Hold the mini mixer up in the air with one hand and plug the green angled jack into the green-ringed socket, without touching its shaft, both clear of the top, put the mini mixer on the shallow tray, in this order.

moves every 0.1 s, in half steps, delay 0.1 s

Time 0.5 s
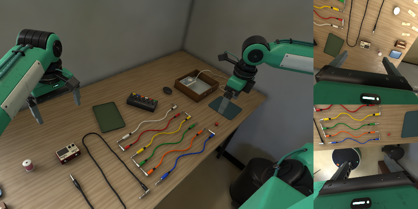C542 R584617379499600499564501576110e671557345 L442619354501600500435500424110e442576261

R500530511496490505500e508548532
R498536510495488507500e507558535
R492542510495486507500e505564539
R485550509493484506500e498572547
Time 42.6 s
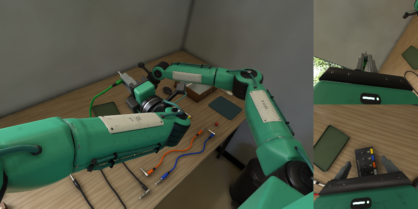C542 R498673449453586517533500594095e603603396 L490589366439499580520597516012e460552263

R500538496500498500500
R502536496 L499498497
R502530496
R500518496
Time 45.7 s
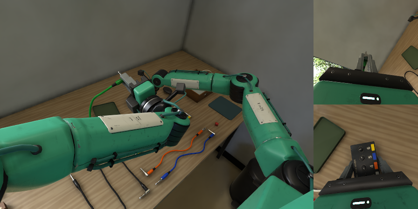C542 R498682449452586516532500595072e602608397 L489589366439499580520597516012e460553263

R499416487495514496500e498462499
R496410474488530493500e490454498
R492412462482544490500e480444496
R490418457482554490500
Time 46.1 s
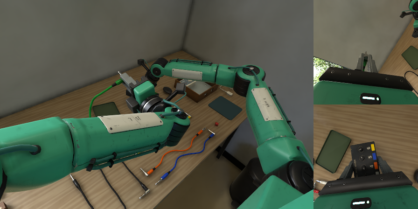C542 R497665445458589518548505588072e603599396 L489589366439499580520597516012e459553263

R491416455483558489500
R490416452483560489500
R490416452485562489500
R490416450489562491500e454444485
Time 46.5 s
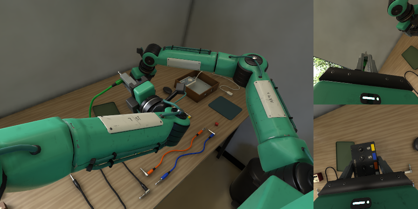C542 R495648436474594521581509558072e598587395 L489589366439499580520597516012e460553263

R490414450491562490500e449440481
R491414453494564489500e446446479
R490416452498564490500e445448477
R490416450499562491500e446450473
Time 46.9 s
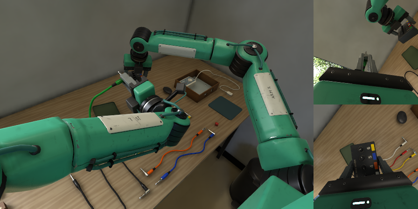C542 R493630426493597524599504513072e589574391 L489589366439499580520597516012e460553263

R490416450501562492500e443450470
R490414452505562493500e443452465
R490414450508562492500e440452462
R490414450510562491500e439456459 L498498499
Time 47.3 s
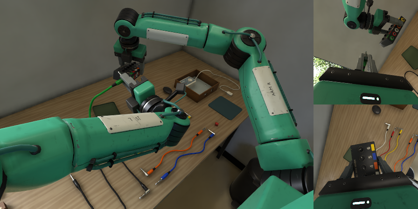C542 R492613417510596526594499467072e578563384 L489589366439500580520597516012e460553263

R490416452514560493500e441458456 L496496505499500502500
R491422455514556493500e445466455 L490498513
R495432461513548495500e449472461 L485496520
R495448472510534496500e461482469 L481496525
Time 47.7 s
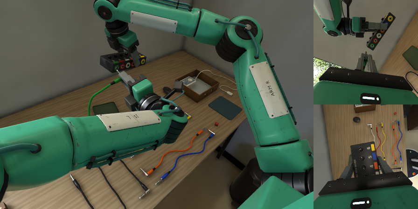C542 R490596407527593526571499429072e567553375 L488589368439499579519597515012e460553264

R498466480508522497500 L479498524
R500484489 L484500517
R500492494502502501500 L489498511
L496496505499500502500
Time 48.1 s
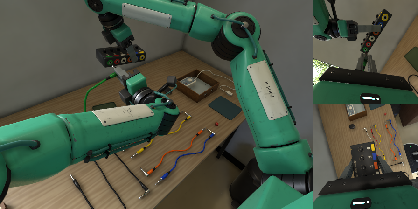C542 R489590404533591526560501420072e562550370 L484589374439500579519597515012e459555265

hold
hold
hold
hold
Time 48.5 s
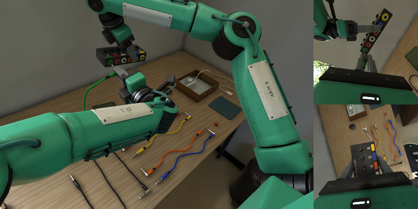C542 R489590404532591527560502420072e562550370 L483589374439499579519597515012e459555265

hold
hold
hold
R502498496
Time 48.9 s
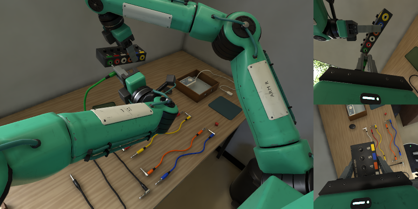C542 R489590404532591527560502420072e562550370 L483589374439499579519597515012e459555265

hold
hold
hold
hold
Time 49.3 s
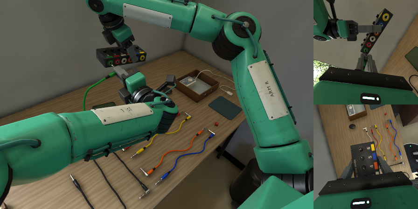C542 R489591404532591527560502420072e562550370 L483589374439499579519597515012e459555265

hold
hold
hold
hold
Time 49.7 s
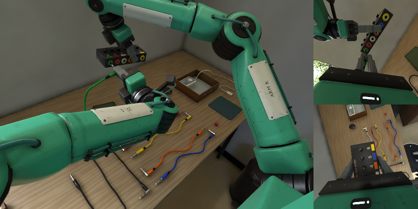C542 R489591404532591527560502420072e562550370 L483589374439499579519597515012e459555265

hold
hold
hold
hold
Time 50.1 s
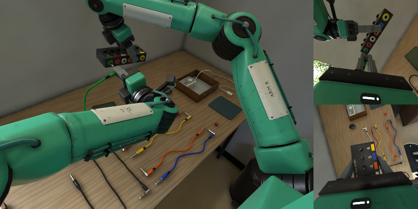C542 R489591404532591527560502420072e562550370 L483589374439499579519597515012e459555265

hold
hold
hold
hold
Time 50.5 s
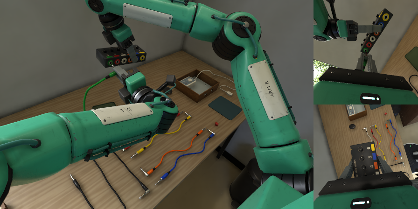C542 R489591404532591527560502420072e562550370 L483589374439499579519597515012e459555265

hold
hold
hold
hold
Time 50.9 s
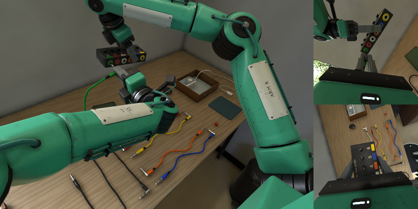C542 R489591404532591527560502420072e562550370 L483589374439499579519597515012e459555265

hold
hold
hold
hold
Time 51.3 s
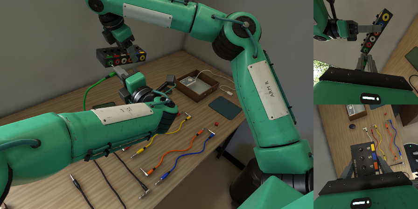C542 R489591404532591527560502420072e562550370 L483589374439499579519597515012e459555265

hold
hold
hold
hold
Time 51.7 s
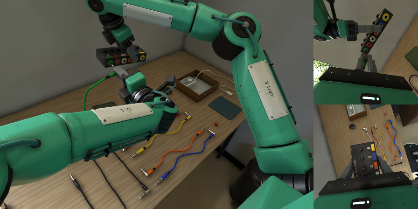C542 R489591404532591527560502420072e562550370 L483589374439499579519597515012e459555265

hold
hold
hold
L498498499502502501500
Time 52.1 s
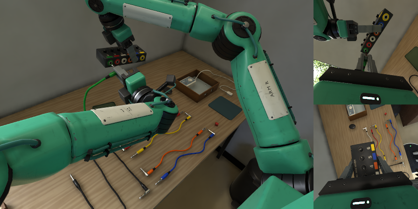C542 R489591404532591527560502420072e562550370 L483589374439499579519597515012e459555265

L497498503503504503500
L493498506503504503500
L490498509
L488498512502502501500
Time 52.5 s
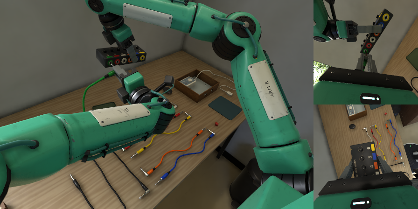C542 R489591404532591527560502420072e562550370 L482589376441497581518597516012e459556265

L488498514
L484496517
R500494496 L483496521
L479496524
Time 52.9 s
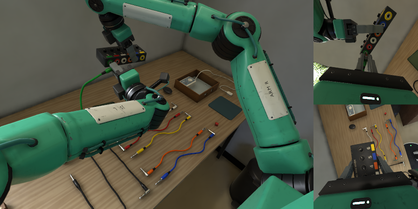C542 R489590404532591526559502420072e562550370 L479589380442497581518597516012e458557265

L478496526
L478496528
L482494527
L487494521
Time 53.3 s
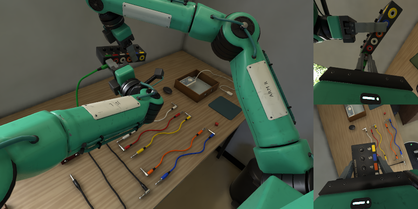C542 R489590405533591526557503418073e562550370 L475589385441497581517597516012e458559267

L493496512
L494496508
L498494504
L507494494
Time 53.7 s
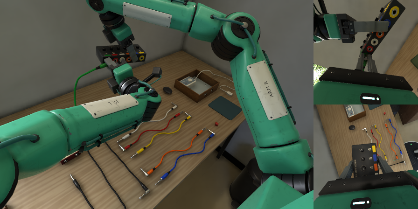C542 R490590406533591526557503418074e562550370 L474589386441497581517597516012e458559267

L515496485
L519496480
L517496479
L511496483
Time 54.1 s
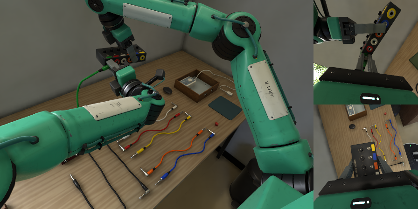C542 R489590404532591527561502420072e562550370 L477589383441497581518597516012e458558267

hold
L504496495
L501496498
hold
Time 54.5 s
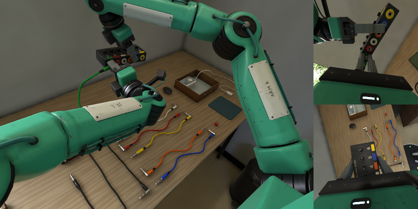C542 R489590404532591527562501421072e563550370 L477589382442497581518597516012e458558266

L502496496
L502496494
hold
hold
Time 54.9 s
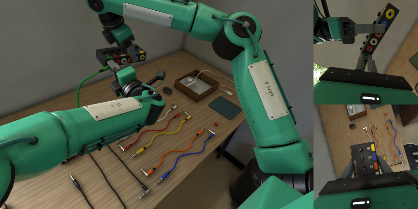C542 R489590404532591527561502421072e562550370 L477589383442497581518597516012e458558266

hold
hold
hold
hold
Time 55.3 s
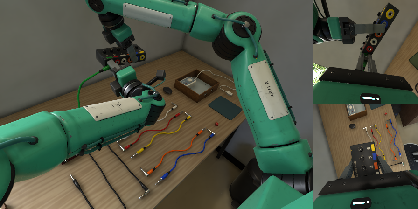C542 R489590404532591527561502421072e562550370 L477589383442497581518597516012e458558266

hold
hold
hold
hold
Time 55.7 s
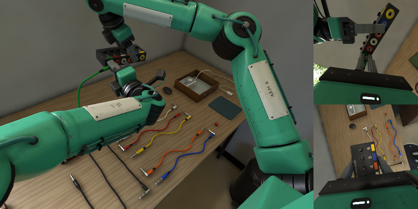C542 R489590404532591527561502421072e562550370 L477589383442497581518597516012e458558266

hold
hold
hold
hold
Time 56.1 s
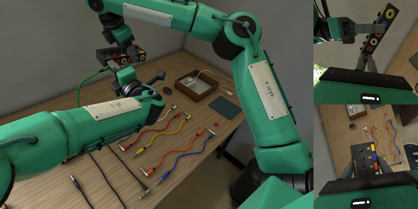C542 R489590404532591527561502421072e562550370 L477589383442497581518597516012e458558266

hold
hold
hold
hold
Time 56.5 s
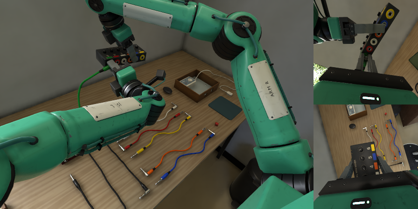C542 R489590404532591527561502421072e562550370 L477589383442497581518597516012e458558266

hold
hold
hold
hold
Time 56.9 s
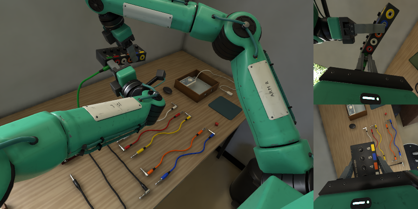C542 R489590404532591527561502421072e562550370 L477589383442497581518597516012e458558266

L502496494500500500512
hold
hold
hold
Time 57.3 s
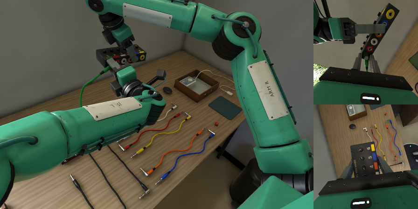C542 R489590404532591527560502420072e562550370 L477589382442497581518597516024e458558266

hold
L507498488
L515498476
R501496498 L526494459
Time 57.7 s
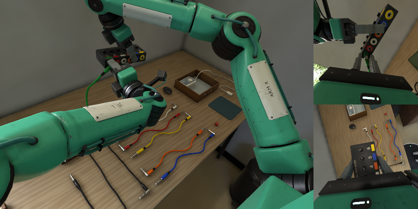C542 R489590404532591527560502420072e562550370 L478589381442497581518597516024e458558266

R501494503502498501500 L536492446
R500490522504486502500 L542486435
R499484543507474503500 L546480432
R499480571513462501500 L541482443
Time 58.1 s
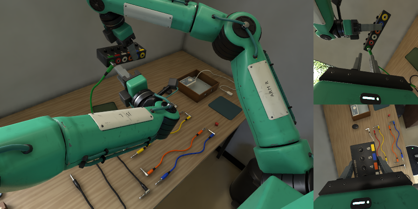C542 R489590408530590531566504425072e563550370 L486587369442497581518597516024e458554263

R497474594519450501500e515504511 L529486458
R496470609524442499500e521502513 L515492474
R494466612528440495500 L507496488
R494466612530440491500e523524527 L502496494
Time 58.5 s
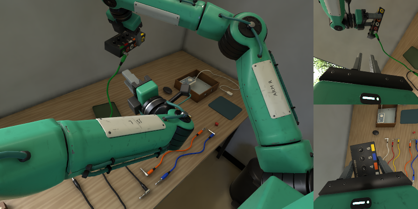C542 R488585430514584553589512456072e568550373 L492585362442497581518597516024e459550260

R494468612532442490500e524532532
R496472609533448488500e522528524
R496480598532452485500e515526521
R492504577525460487500e510530522
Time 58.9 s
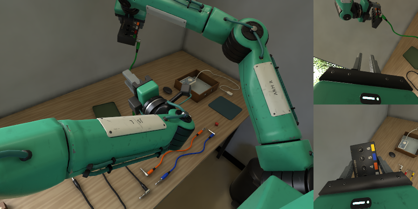C542 R486580455495569573600509499072e574555378 L492584362442497581518597516024e460550260

R491534553515470489500e504534521
R486568529504478491500e498538521
R482590506494486493500e492540518
R478602480489490495500e489538517
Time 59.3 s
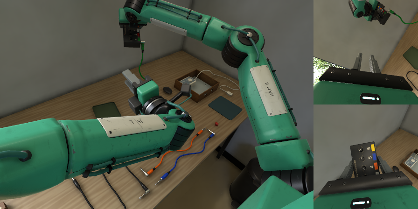C542 R483590466484563576598501520072e576561383 L492584362442497581518597516024e459550260

R475604461487490495500e488538514
R471600449487490495500e485534511
R469600439485490494500e479532509
R467600434485490494500e473532508
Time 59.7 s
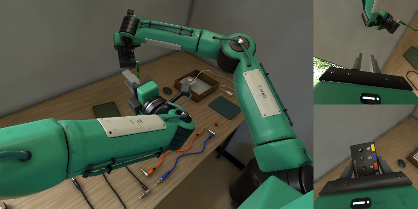C542 R478614458482571568596499527072e575569386 L492584362442497581518597516024e459550260

R465602433485490494500e469536507
R466600436485490494500e467540506
R467600434484490496500e465542505
R467600434484490496500e462542502
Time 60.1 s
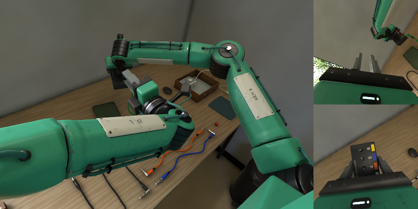C542 R470637444480579559594498535072e570575387 L492584362442497581518597516024e459550260

R467598434485488494500e459546500
R466598436485488494500e458548497
R469596439486490496500e456550497
R475588451490492498500
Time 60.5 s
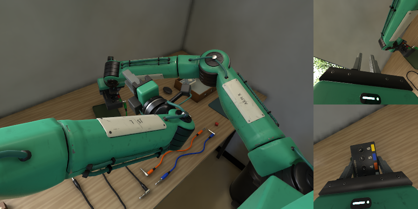C542 R463660430480586548591498542072e563584387 L492584362442497581518597516024e460550260

R483576463494494500500
R490562476496496500500
R496552488
R500540496e482524497
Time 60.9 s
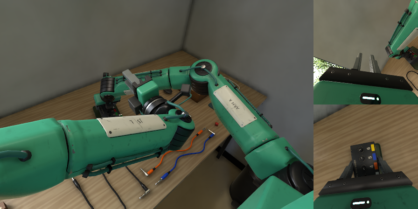C542 R459676424479588542589499546072e557594387 L492584362442497581518597516024e460550260

R501528498
R502516496
R502508496
R502508496499498497500
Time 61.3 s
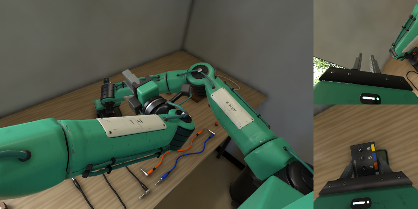C542 R459682424478588543589500545071e556597386 L492584362442497581518597516024e460550260

hold
hold
hold
hold
